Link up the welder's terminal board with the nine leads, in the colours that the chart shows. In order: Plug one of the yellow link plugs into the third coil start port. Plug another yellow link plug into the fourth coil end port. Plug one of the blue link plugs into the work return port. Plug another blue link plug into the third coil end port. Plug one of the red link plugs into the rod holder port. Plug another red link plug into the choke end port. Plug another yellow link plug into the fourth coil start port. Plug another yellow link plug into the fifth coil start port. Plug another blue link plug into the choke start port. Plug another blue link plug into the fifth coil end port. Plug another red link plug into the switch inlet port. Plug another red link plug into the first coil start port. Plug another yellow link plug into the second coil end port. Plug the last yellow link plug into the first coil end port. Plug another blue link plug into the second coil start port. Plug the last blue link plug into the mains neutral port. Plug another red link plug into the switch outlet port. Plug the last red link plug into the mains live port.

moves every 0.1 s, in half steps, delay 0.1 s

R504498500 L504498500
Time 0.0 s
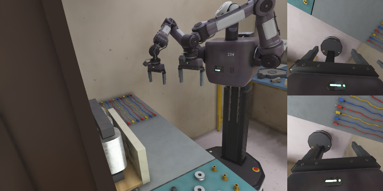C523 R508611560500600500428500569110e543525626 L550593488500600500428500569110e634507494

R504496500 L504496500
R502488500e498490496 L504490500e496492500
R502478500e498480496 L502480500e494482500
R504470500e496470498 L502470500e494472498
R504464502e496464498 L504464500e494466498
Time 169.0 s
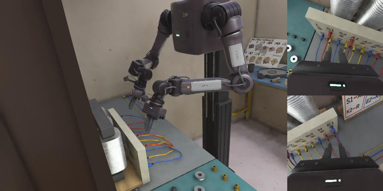C523 R462625505450587499499501600022e503579585 L487629440462587467434500575022e596584452

R474496557500526500500 L506510556500464500500
R474496557502526500500 L506508558500464500500
R474496555502526502500 L506508558500464500500
R477496547500524502500 L504508550502468498500
R481496539500520500500 L503506544502474498500
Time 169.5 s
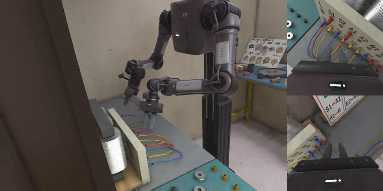C523 R454624520452587512524500597022e511582589 L488632455475586455412499547022e570576436

R489498528500514500500 L503502534500482500500
R495496516500508502500 L503500520500490500500
R498496508
R502498502
L504498502
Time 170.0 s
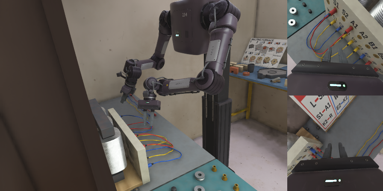C523 R450624527453587517535501594022e513582590 L488633462483586452406500533022e559573437

hold
hold
hold
B500497498
B498489491
B496477481
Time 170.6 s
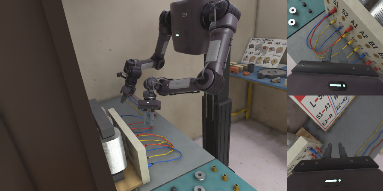C523 R450624527453587518536500593022e513582591 L488633462483587453406500534022e559573438

B495466471
B493457463
B491450457
B491446455
B491446455
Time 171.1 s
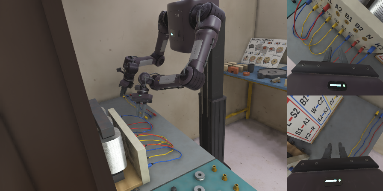C523 R445624562456587523546500589022e516582618 L475633493477586455410500545022e543573460

R504498496500500500500 B491448456
R504498496 B492454460
B493461466
B495470474
B497481483
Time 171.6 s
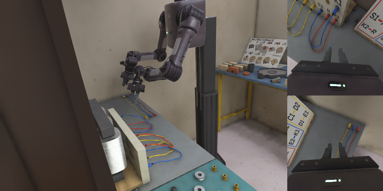C523 R446624610460587529560501580022e524582653 L464633538471586459419500558022e526573493

B499493493
hold
hold
hold
hold
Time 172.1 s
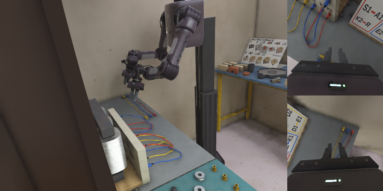C523 R447624617461587531562500578022e526582659 L463633544469587460420500561022e524574499

hold
hold
hold
hold
hold
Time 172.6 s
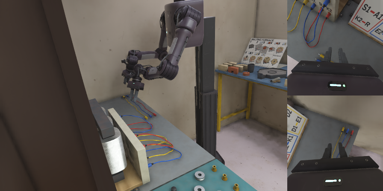C523 R447624618461587531562501578022e526582659 L463633545469586460421500561022e523573500

R498502508500504500500 L512512498500492500500
R493508522500510500500 L520528499500484500500
R487516534500514500500 L526540501500476500500
R483522541500516500500 L530546501500468500500e515518530
R481524543500518500500 L532546501500464500500
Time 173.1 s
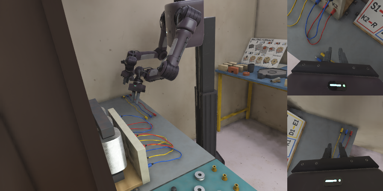C523 R445626622463587533567500574022e525581661 L466639545474586457414500551022e524575503

R483528543500518500500 L530540497500462500500
R483532539500518500500 L528534497500462500500
R483536539500518502500 L524530499500464500500e515514532
R485538536500518502500 L522526499502464500500
R489540532500516500500 L522522499502462500500
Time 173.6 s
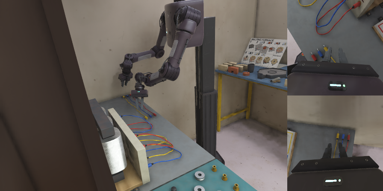C523 R439635634469587540579500561022e519577667 L473650545491586450402500518022e528579512

R491542526500514500500 L520520501500464500500
R491546526500514500500 L518518499500464500500
R491548524500514500500 L518516499500464500500e507506526
R493548518500512500500 L518514499500464502500
R496542512500508500500e474490493 L514510500500468502500
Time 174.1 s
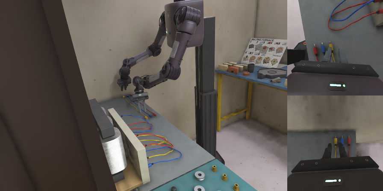C523 R435648643476587544588500548022e513573669 L478656545510586451402500481022e530582520

R498536508500506502500 L512506500500472500500
R498526506500504502500 L510504500500480500500
R500518502500502500500 L508504498500488500500
R502508500500502500500 L504502500502492500500
R504502498
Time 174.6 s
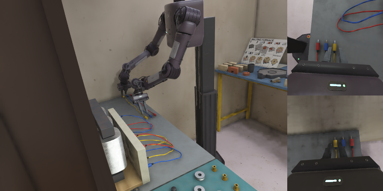C523 R434658645479586546590500543022e509572667 L481659545520586454409500459022e530582524

L502498498
hold
hold
R502498500
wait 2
L502498496
hold
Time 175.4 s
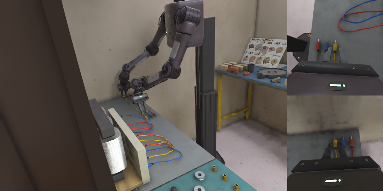C523 R434659645479586546590500543022e509572667 L481659545521587455409500458022e530582525

L502498498
hold
R502500500 L502500498
R502510502 L504508494
R500520504 L506518490498500500500
R498526506498500500500 L506526488
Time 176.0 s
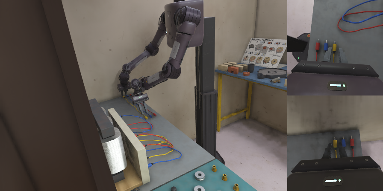C523 R434660646479586546591500543022e509572667 L481660545521587455409500458022e531582525

R496526506 L508530490
R498520504 L508524492
R502514500 L504514496
R502508498 L502506496
L502502496
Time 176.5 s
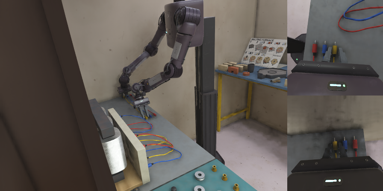C523 R433667647479587545591500542022e507572665 L482667543521586454409500458022e534583530

hold
hold
R502502500500500500478 L502502498500500500478
hold
hold
hold
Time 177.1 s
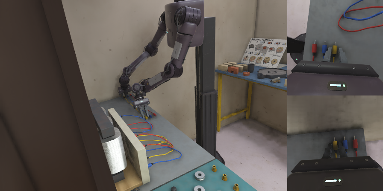C523 R433667647479587545591500542019e507572664 L482667542521586454409500458022e534583531

hold
hold
R502492498500498500500 L500488496500502502500
R502474498500492500500 L498466498500510502500
R502446496500486500500 L496438502502518502500
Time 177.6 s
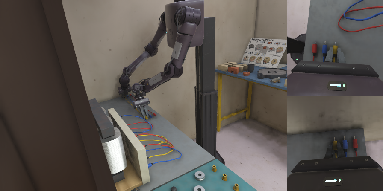C523 R433666647479587545590500543013e507572664 L482666542521586454409500458013e534583530

R504426494500480500500e511486538 L498414502500524500500e467478411
R504416488502476502500 L496408496500530498500e471472409
R505416476502474500500 L492414488500534498500e482474425
R509424460500474500500 L483428483500536498500e490478440
R510438442500474500500 L477446475498536498500e494482452
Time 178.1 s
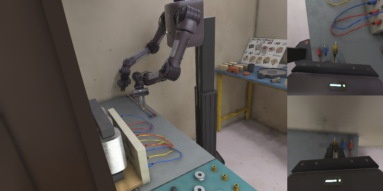C523 R433647644470587540580500560013e511569674 L479645542508587451402499483013e527578507

R514452426502474500500 L473462471498536500500e499486460
R515460415500476500500 L471468469500536500500e503486464
R517466413500478500500 L473470469500538500500
R519468415500478500500 L473470469500538500500
R519468415500476500500 L473470471500536500500
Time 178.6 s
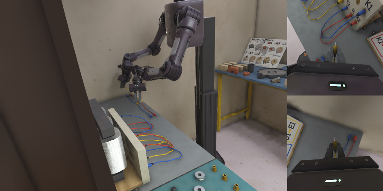C523 R437634624461587531563501578013e513573669 L472634535491586450402500519013e528573494

R517468415500476500500 L473470471500536500500
R516470421500480500500 L475472473500534500500
R514474434500482500500 L477476477500530500500
R512480450500486500500 L484482485500522502500
R509486468500490500500 L492488490498514502500
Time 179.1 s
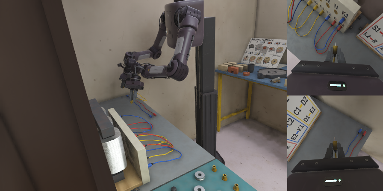C523 R441626602455587522545500589013e513577658 L464626527475587457413500550013e534572486

R505492484 L496492496498508500500
hold
hold
hold
hold
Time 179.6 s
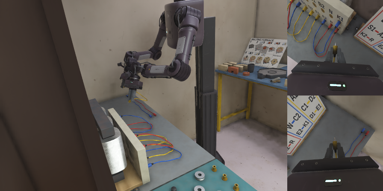C523 R442624597455587521541500591013e513578655 L462624525472586458417500556013e536571485

hold
hold
L504498502
hold
L502498502
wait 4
B500507504
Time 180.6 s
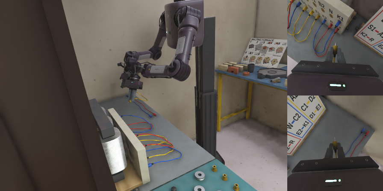C523 R442624597455587521542500591013e513578655 L462624526472586458417500556013e536571485

B499519510
R504498494 L504500496502500500500 B497532516
B496542522
B496550527
R504496494 B496553528
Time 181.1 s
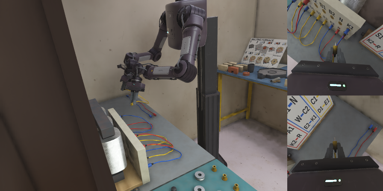C523 R444625580454587518537501593013e512578639 L468624509474586457414501552013e544572471

B496552527
B496546524
B497538520
B498527515
B499514508
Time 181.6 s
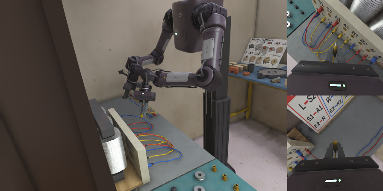C523 R452624539452587514528500596013e513578608 L482625472478587455410500543013e560572443

hold
hold
L500498506 B500500500
hold
hold
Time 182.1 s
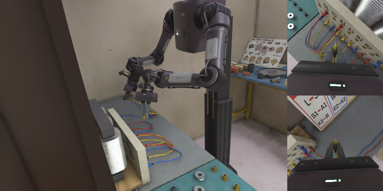C523 R452625536452587513527500596013e514578604 L484624469479586454409501542013e563572440

hold
hold
hold
hold
hold
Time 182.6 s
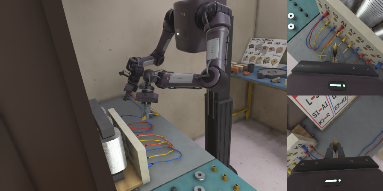C523 R453624535452587513527500596013e514578603 L485625467479587455409500542013e564572439

hold
hold
hold
hold
hold
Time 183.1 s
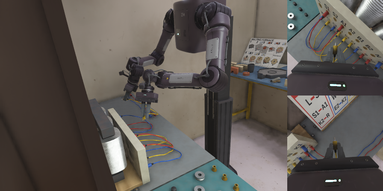C523 R453624535452587513527500596013e514578603 L484625468479587454409500542013e563572439

R505500484500494500500 L506498492500504500500
R509502464500486500500 L509498482500510500500
R512502446500478500500 L513500472500516500500
R516502431500472500500 L515500466500518500500
R516504423500468500500 L515498462500520500500
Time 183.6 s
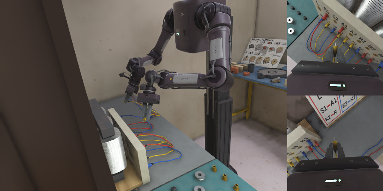C523 R454625526451587507514500599013e510576601 L486625463475587457413500550013e569572438

R516504421498468500500 L515498464500522502500
R518504421498468500500e455468463 L515498464498522502500
R518506421498468500500e457466459 L515498464498522500500
R516504421500468500500e467470459 L515498462500522500500
R518504423500468500500e473472457 L517498461500520500500
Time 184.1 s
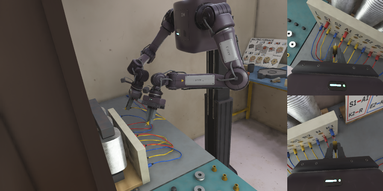C523 R459627503450586492483500599013e498569592 L490625452467587463426500567013e590577445

R520506423498468500500 L517498459498520502500
R516510425498468498500 L515498460498520502500
R504524442500476498500 L515500466498518500500
R493538462500486500500 L513500474498514500500
R489536482 L509498482500510500500
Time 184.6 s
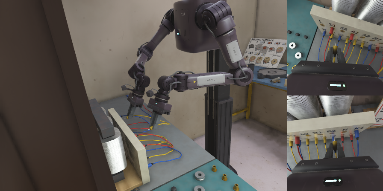C523 R461632484455587480458500591013e493562579 L494625441460587470440500580013e605583470

R492522496 L506498490500506500500
R498512502498500500500 L504498498
R502504502 L502498500500502500500
hold
R502500502 L502498502
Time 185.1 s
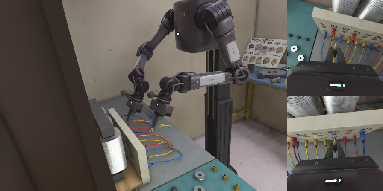C523 R460637482455587478457500590013e493562576 L495625438459587472444500583013e605583479

hold
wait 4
R500498504
hold
hold
hold
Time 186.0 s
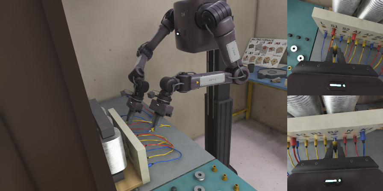C523 R459637482455587478457500590013e493562576 L495625438459587472444500583013e605584479

R498498500
R494498498
R490498496
R488498496
R488498496
R486498494500500500500
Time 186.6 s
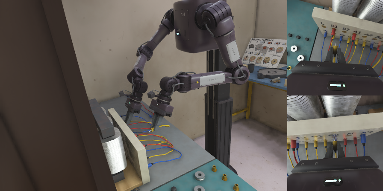C523 R457637481455587478457500590013e493561575 L495625438459587472444500583013e605584479

R476496493
R470494489e493484474
R472492491
R474492491
hold
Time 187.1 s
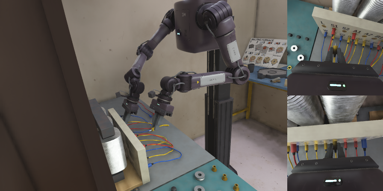C523 R454637479457588479456500590013e493559570 L495625439459587472444500583013e604584479

R480494495
R492496500
R504498506
R506500506
hold
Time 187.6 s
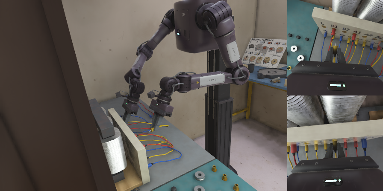C523 R454637479456587479457500590013e493560572 L495625438459587472444500583013e604584479

R504498506500500500500
hold
hold
R504498506500500500510
hold
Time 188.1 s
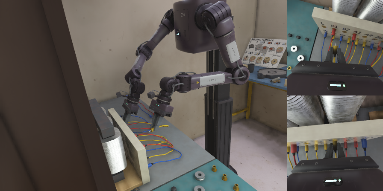C523 R454637479455587478457500590013e492560572 L495625438459587472444500583013e605584479

hold
hold
R504496504 L498498504
R512482508 L485502516500502500500
R522464515500502500500 L471504535500506500500
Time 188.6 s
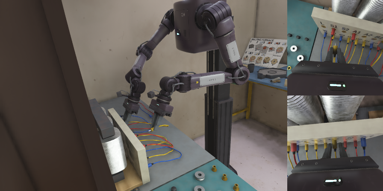C523 R455637480455587478457500590023e492560573 L494625439459587472444500583013e605584479

R527452539500504500500 L454506553498510500500
R526450563500508500500e500512558 L440508570498514500500
R515466588500512500500e502514570 L432510578500514500500
R505482600500514500500e506514578 L432514576502514500500
R499492594500512500500 L444528554500512500500
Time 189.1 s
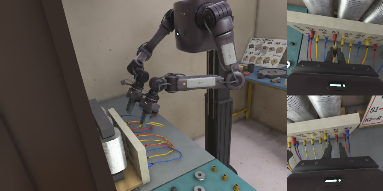C523 R461626495454587481463501593023e493563586 L479628456456587476453501588013e595585468

R498494576502510500500 L457538531
R500496552502508500500 L474534513502502502500
R503498532500506500500 L488524500502502502500
R505500516 L498514496
R502498508 L502506498
